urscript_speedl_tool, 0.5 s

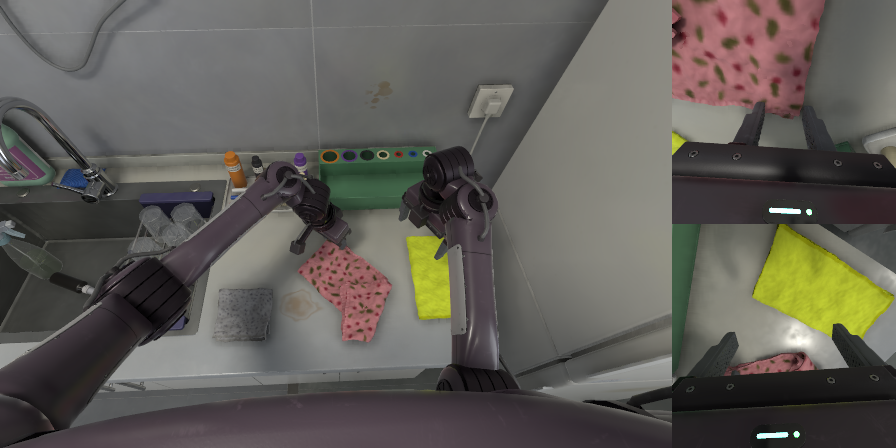R 190 609 384, 0 100 0, 55 0 -84, 110. L -5 699 425, 21 97 15, -77 7 64, 43. Base. Camera 721, 0 83 56, 100 0 0

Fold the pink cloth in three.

speedl(in_tool([0.000, 0.000, 0.000, 0.00, 0.00, 0.00]), a=5) # right
rq_move(0) # right
speedl(in_tool([0.002, -0.001, 0.006, -0.01, -0.01, 0.00]), a=5) # left
rq_move(155) # left
set_base([0.000, 0.000, 0.000])
